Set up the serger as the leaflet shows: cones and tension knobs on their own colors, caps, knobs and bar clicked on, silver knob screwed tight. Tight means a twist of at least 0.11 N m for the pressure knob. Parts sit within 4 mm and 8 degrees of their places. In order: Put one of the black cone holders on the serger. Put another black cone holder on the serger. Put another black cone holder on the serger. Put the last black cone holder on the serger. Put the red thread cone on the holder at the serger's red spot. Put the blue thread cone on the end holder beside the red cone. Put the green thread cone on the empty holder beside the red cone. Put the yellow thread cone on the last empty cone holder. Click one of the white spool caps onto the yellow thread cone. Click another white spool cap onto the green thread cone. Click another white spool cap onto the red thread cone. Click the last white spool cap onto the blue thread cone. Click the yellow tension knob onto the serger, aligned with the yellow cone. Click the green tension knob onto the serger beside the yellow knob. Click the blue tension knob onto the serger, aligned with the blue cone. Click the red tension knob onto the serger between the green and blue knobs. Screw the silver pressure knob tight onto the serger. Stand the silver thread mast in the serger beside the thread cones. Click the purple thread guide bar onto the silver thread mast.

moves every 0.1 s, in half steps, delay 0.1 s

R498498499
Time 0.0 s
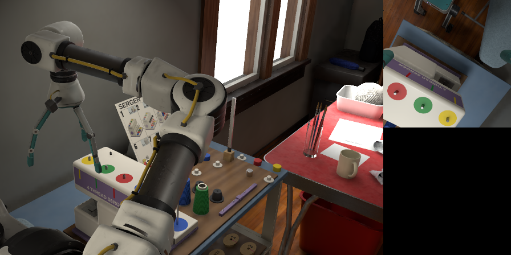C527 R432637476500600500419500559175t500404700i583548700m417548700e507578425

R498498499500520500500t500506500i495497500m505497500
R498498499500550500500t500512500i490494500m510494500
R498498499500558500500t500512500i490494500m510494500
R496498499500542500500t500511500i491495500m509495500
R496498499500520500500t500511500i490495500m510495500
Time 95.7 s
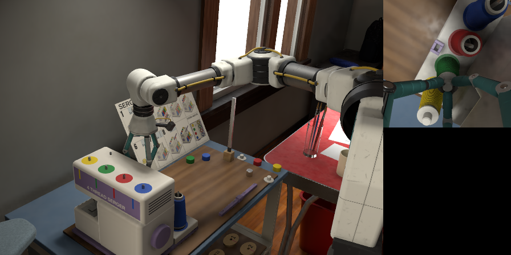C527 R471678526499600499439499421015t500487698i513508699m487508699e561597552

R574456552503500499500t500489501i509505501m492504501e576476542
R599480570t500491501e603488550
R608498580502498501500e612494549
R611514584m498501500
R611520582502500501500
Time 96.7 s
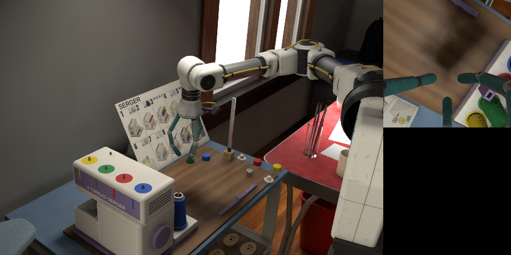C527 R509677556498600501439500421037t500475699i521513699m478513700e604595566

R613514584
R612514586504500501500
R611512588
R609510587503500503500
R611510588
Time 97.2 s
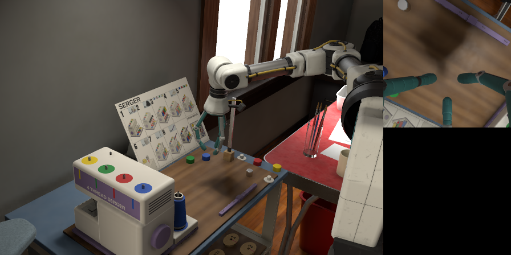C527 R531681574496600503439500421037t500475699i521513699m478513700e626593565

R608508589
R610508590502500501500
R608508591
R607508593504500501500
R604508594
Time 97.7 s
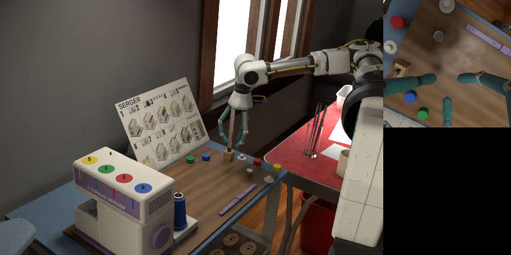C527 R552683593495600503439500421037t500475699i521513699m478513700e643591561

R601510597
R596516599504500501500
R590522603
R576536606503500503500
R555554604
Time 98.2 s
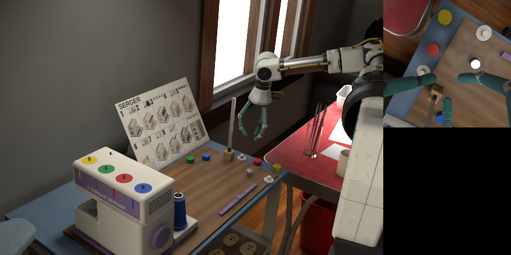C527 R571687613494600505439500421037t500475699i521513699m478513700e649589559

R516576588
R477594566504500501500
R442600537e397538532
R425600515
R430580502
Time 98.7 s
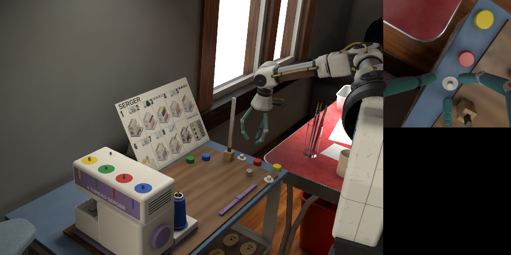C527 R571704629492600505439499420037t500475699i521513699m478513700e634595564

R450562495504500501500
R474536494
R491516494
hold
hold
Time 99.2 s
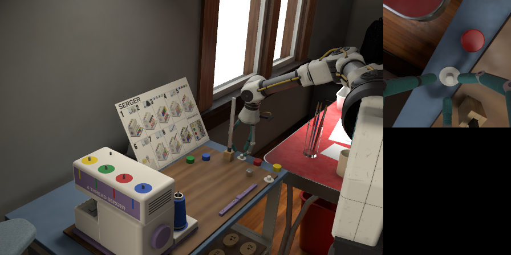C527 R562715629492599506439500420037t500475699i521513699m478513700e626599565

hold
hold
R505514493t500505500i496497500m505497500
R506530491500502500500t500510500i491494500m510494500
R506530491t500511500i490494500m511494500
Rt500511500i491494500m509494500
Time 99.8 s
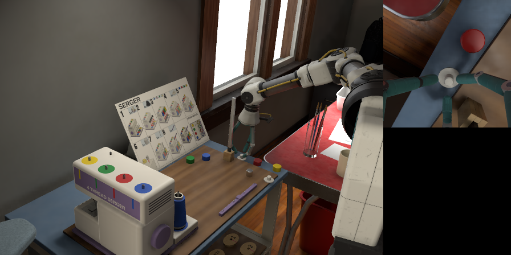C527 R563718628492599506439500421022t500482699i515509700m485509700e625600565

Rt500504499i495497498m506496498
Rt500507498i490494496m510494496
R501498496t500511495i485491493m516491492
Rm514492494
R501492496i486492494
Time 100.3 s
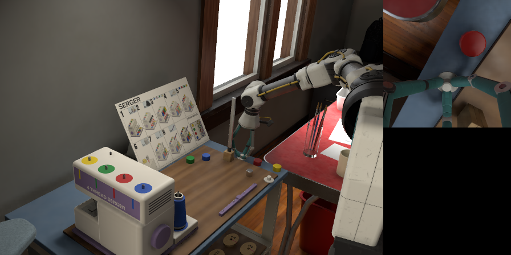C527 R563719628492599506439500421010t500488698i511506699m491505699e625600565

R501484496
R509470493
R523452490
R540430475
R552410456
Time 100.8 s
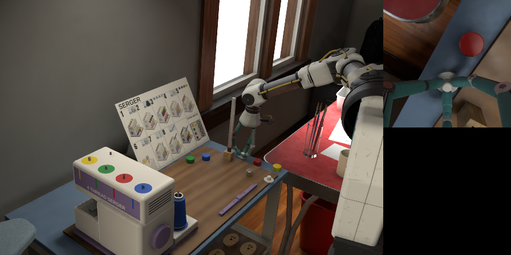C527 R565715628492599506439500421010t500488698i511506699m491505699e631597564

R545400432
R522398408
R491408393
R466420383
R447432381
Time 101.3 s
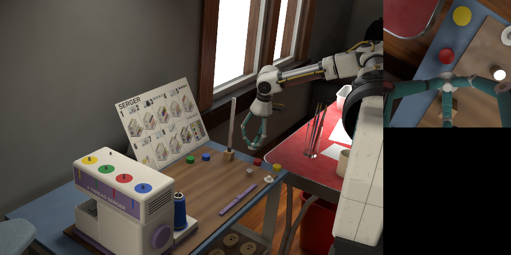C527 R570697613491599507439500421010t500488698i511506699m491505699e649590559

R434442381
R425452381
R418458383
R415462384
R410464386
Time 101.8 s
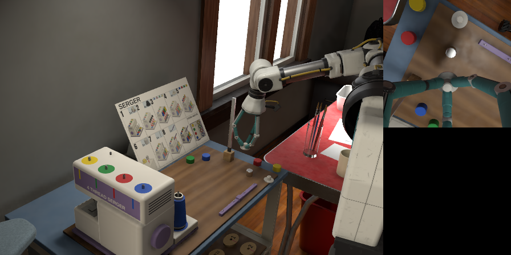C527 R556686589492599507439500421010t500488698i510506699m491505699e647590560

R409468388t500509497i486490494m514493495
R408470387500500500500
R408472387e419512523
R406472386e407508523
R405474388
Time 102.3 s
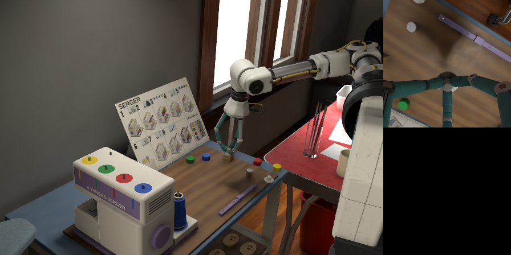C527 R538681567492599507439501421010t500488698i511506699m491506699e632593564

R404474390
R405476388
R405476388
R403478387e379506501
R404478390e377502494
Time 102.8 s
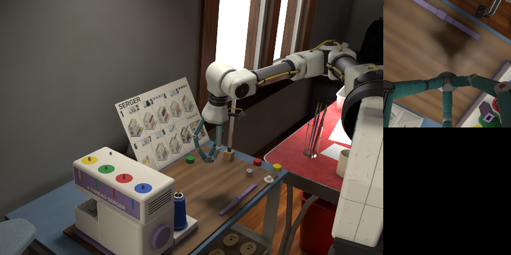C527 R518676545492599507439501421010t500488698i511506699m491506699e608595566

R402480391e370500486
R401482393
R395488397
R389494406i485492494m513493495
R399502420
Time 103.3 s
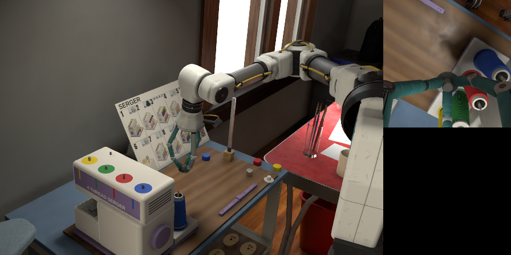C527 R498673524492599507439501421010t500488698i511505699m492505699e581595561

R419506444
R447506466
hold
hold
hold
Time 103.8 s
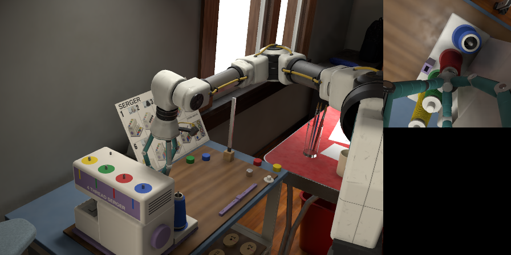C527 R485674515492599507439501421010t500488698i511506699m491505699e569597556

R501498496
hold
R501498496498500499500t501511496i482490492m515493493
R502498501490500498500t501513496i480489491m517492493
R501500503483500495500m518491492
R500506504483500495500i479489491
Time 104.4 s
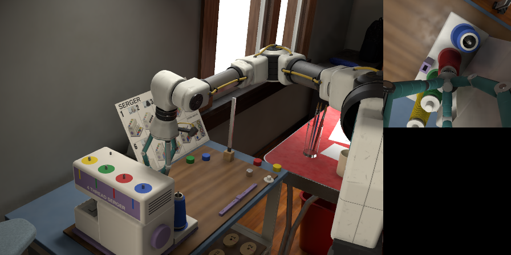C527 R485674515493600504439499421009t500489698i511506699m492505699e570597557

R502514501
R501522498
R501526496
R501532498
R501534496
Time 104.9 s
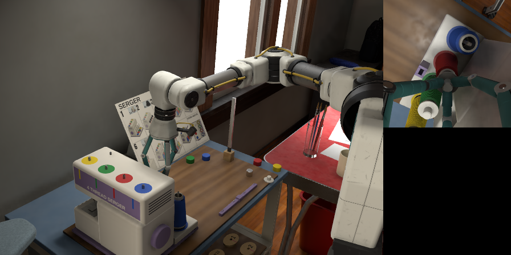C527 R485678515495600498439495421009t500489698i511506699m492505699e571600557

R501528496
hold
R501504498e504496501
R501494498
R501490498
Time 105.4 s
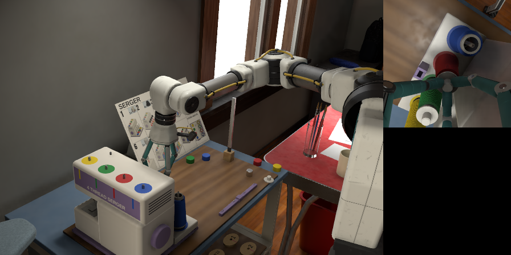C527 R485681515494600498439495421009t500489698i511506699m492505699e570600557

Rt501513495i480488491m518492492
R501492496
hold
hold
R501496496t500506498i490494496m509496497
Rt500501500i499500500m500500501
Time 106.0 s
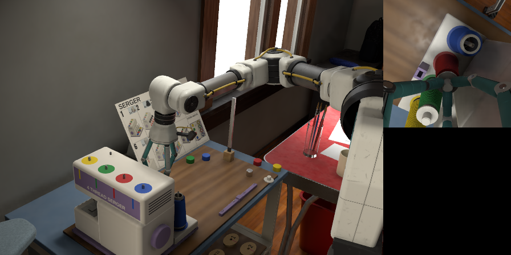C527 R485680515495600498439495421009t500489698i511506699m492505699e571599557

R501494496t500499500i501501500m499501500
R501488496t500499500i501501500m499501500
R504472500t500498499i502501499m499501499
R515454506t500498499m498501499
R545452527t500491500i507504500m491505500
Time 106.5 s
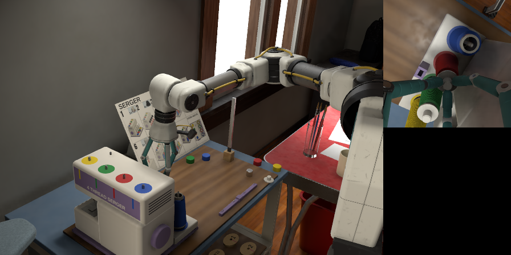C527 R485677515494600498439495421015t500486698i514508699m489507699e571598557

R577464550t500491502i508504501m490505501
R601484569501500498500t500492502
R612500575i503502500m496502500
R616514577i501501500e629492528
R616522577501500496500
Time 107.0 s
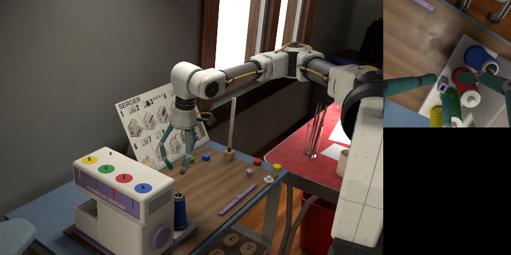C527 R503674528495600498439495421036t500476700i521512699m479512699e592596564

R614528574
R614530574
R612534575501500496500
R614536576
R613536574
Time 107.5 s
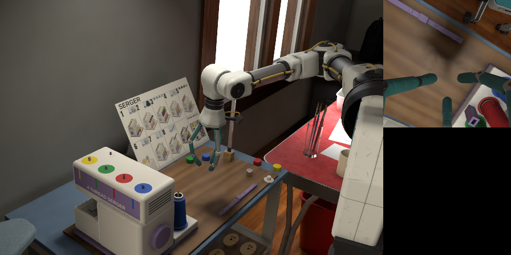C527 R526680544496600499439497421036t500476700i521512699m479512699e617595566

R613538574
R611540573501500498500
R611542573501498496500
R608544574
R608544574
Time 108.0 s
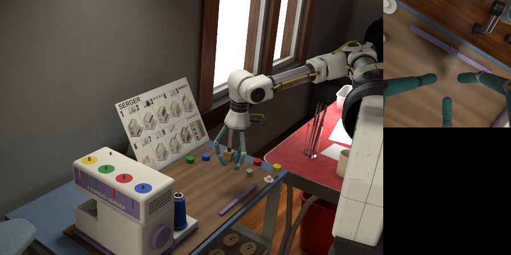C527 R548689560498600499439498421036t500476700i521512699m479512699e638592563

R610546575
R611548573503500499500e570486470
R609552572503500497500e562488475
R607554571e552490478
R603560570e540490482
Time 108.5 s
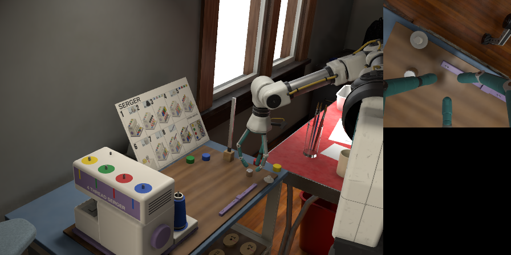C527 R570700575499600500439499421036t500476700i521512699m479512699e652589557

R597564565501500498500e527492487
R576562548e510498496
R548554530e497504503
R523536512e493506506
Re493504501
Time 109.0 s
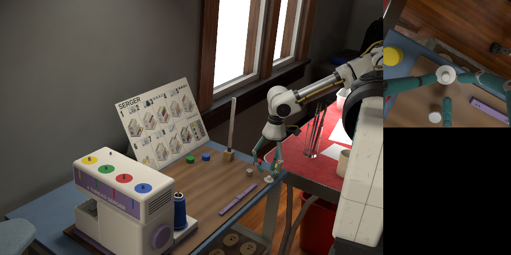C527 R584712585500600499439500421036t500476700i521512699m479512699e655588556

hold
hold
hold
R500514496t500503500i498499500m502499500
R501530496t500509500i493496500m507496500
R501530496t500512500i490494500m510494500
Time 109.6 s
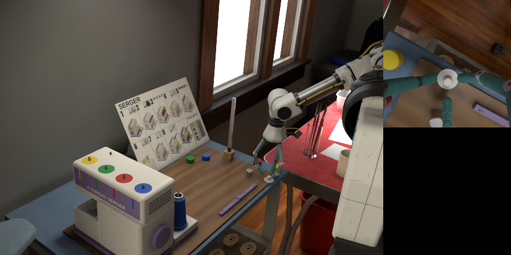C527 R584714585500600500439500421034t500477700i521512699m479512699e654589557

Rt500512500i490494500m510494500
R501504496t500506500i496498500m504498500
R501498496502500501500t500501500m504498500
Rt500505498i494497498m505497498
Rt500509496i488493495m511493495
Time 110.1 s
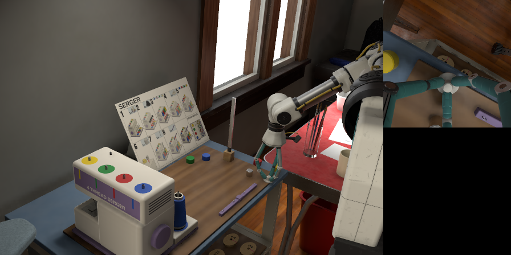C527 R584717585500600500439500421013t500488700i512507700m488507700e653590557

hold
R501494496
R501486496m511495496
R493470491i488493495
R480452479t500508497
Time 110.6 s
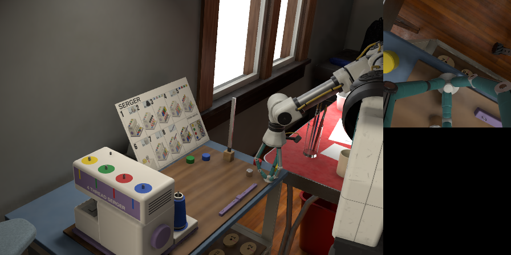C527 R584716585500600500439500421010t500490699i511507699m489506699e654589557

R461438463i488492495m511494496
R440428441t500509497i487492495m512494495
R424422426
R413422415
R409426411i486492494m513493495
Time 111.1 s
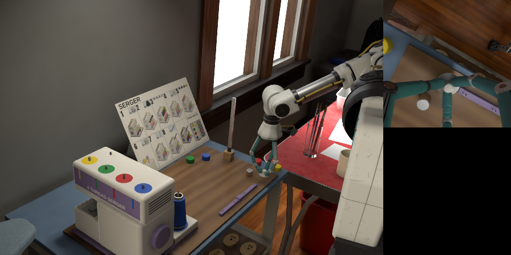C527 R574704576500600501439500421010t500490699i511506699m490506699e653589557

R408430409
R406434408t500510497i485492494
R404438407
R402440406i485491494m514493495
R403444405e411516529
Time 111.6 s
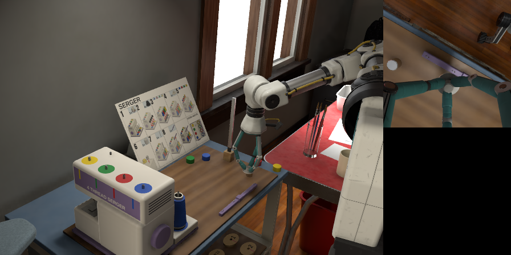C527 R555691558500600501439500421010t500490699i511507699m490506699e641592562

R403444405m515493494
R403448405i484491493
R401450404
R400454401
R398456400
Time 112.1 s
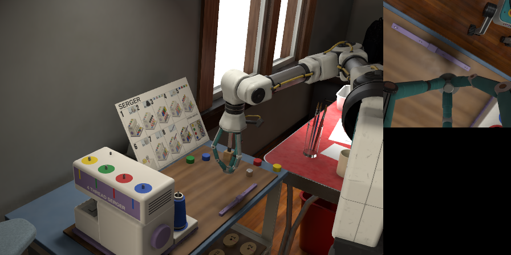C527 R535680539500600501439501421010t500490699i511506699m490506699e619595566

R398462400e366500500
R398466400e367500492
R398472400e368496485
R396480400
R397492398
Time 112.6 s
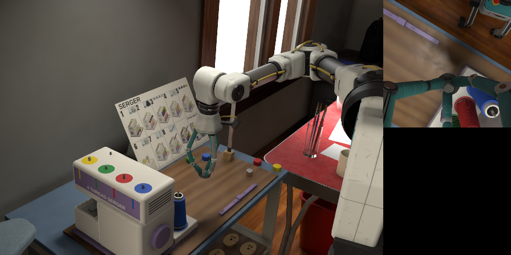C527 R514674520500600500439500421010t500490699i511506699m490506699e590595564

R408498409
R429502430
R458504455
R481504477
hold
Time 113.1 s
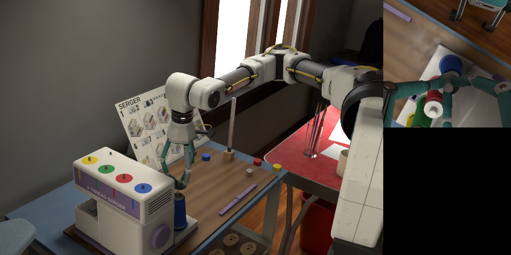C527 R499674505501600501439501421010t500490699i511506699m490506699e572597558

hold
hold
hold
R503504497t500513495i480489491m519490492
R503512497t500514495i479489491m520490492
R503522497
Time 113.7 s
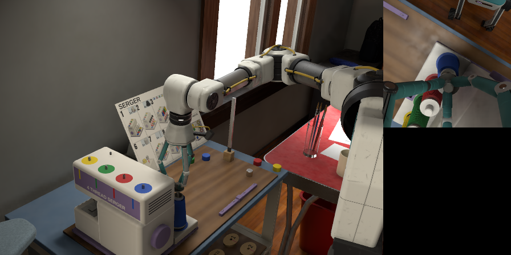C527 R499675504500600500439500421009t500491699i511506699m490506699e573598558

R503526497i478488490
R501532498
R501534498
R501528496
R501516496i479488491
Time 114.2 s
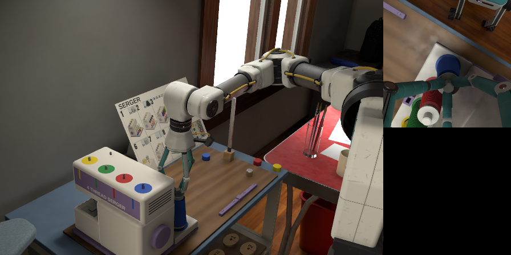C527 R499680504500600500439500421009t500491699i511506699m490506698e573601558

R501502498
R501490498
R501488498
hold
hold
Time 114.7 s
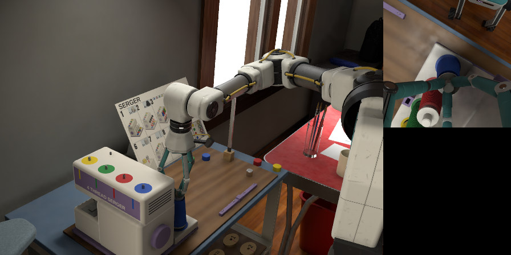C527 R499680504500600500439500421009t500491699i511506699m490506699e573601558

hold
R501494496t500510496i483491493m515492493
R501496496t500503499i494497498m505497498
R501494496t500499500i501500500m499500500
R501488498t500499500i501501500m499501500
R504470501t500499500i501501500m499501500
R513454510t500498500i501501500m499501500
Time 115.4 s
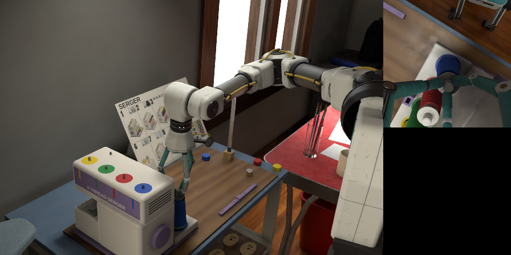C527 R499679504500600500439500421014t500489699i513507699m488507699e573600558

R538452535t500493500i504503500m495502500e553470524
R565460563t500487500i510505500m490505500e592468535
R586478586t500483500i514508500m486508500
R595492595t500486500m488507500
R598504598
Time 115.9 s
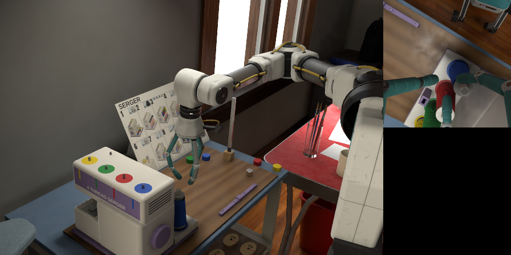C527 R509672515500600500439500421042t500473699i525514700m476514699e589595564

R597512597
R597516597
R597520595
R597522595
R597524595
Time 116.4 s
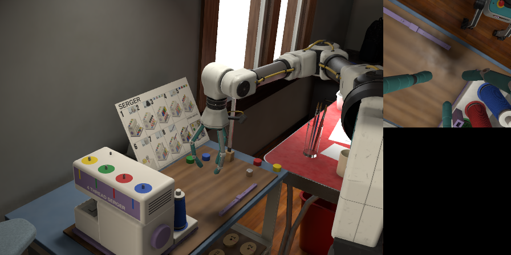C527 R528675535500600500439500421052t500468699i528516700m472516699e616594566

R597526595
R595528595
R595530595
R595532597
R595532597
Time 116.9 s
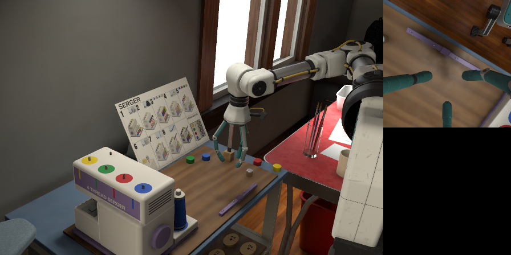C527 R547681555500600500439500421052t500468699i528516700m472516699e639592563

R595534597
R595536595
R594538594
R594540592e553492476
R592542593
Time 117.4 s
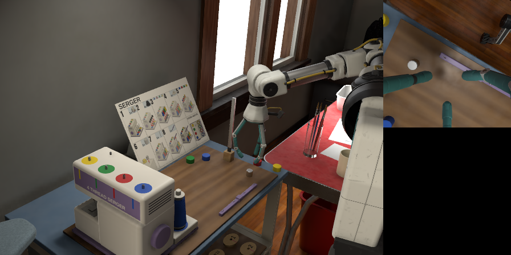C527 R565689575500600500439500421052t500468699i528516700m472516699e653588557

R592544591
R592548591500502500500
R591550591
R590556588
R587566585
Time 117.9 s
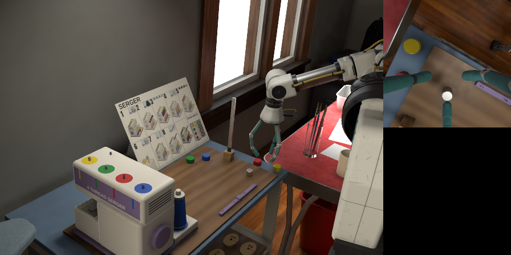C527 R584699594500600499439499421052t500468699i528516700m472516699e658587555

R579572577
R557570556
R534560533
R514538512
hold
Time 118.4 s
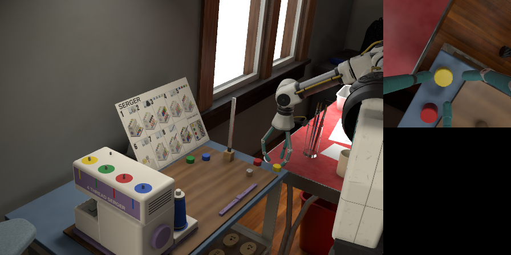C527 R596713607500600499439499421052t500468699i528516700m472516699e654589557

hold
hold
hold
R501516498t500505500i495497500m504497500
R501532498503498499500t500510500i490494500m509495500
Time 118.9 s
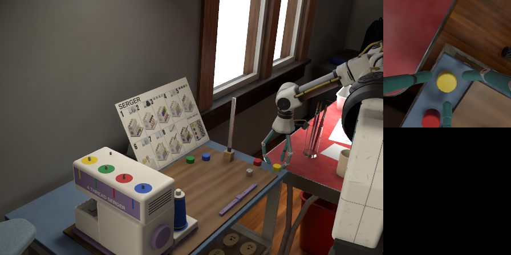C527 R596715608500600500439500421051t500468699i528516700m472516699e654589557

R501532498t500511500i490494500m510494500
R501518498t500511500i490494500m510494500
Rt500502500i496498499m504498499
Rt500508497i487493495m512493496
Rt500515495i478488491m521488492
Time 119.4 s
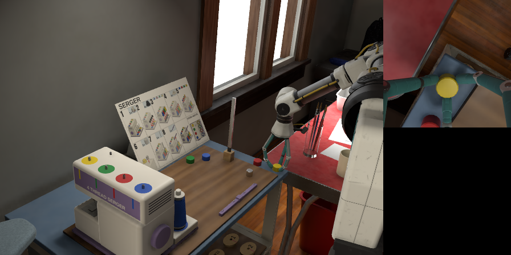C527 R596719608500600501439501421030t500478699i518510699m481511699e652591558

Rt500518493i477486490m523487490
Rt500517494
Rm522488491
R500490496t500516495
R498480495
